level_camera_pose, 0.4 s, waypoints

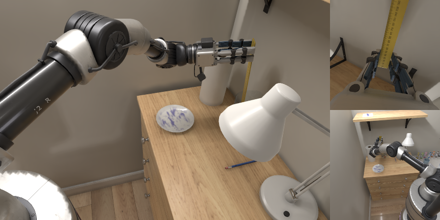R 271 356 648, 99 -15 -8, 8 0 100, 33. Camera 690, 2 70 72, 100 -4 0
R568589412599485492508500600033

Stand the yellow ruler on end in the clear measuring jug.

R567598412599485493508500600000
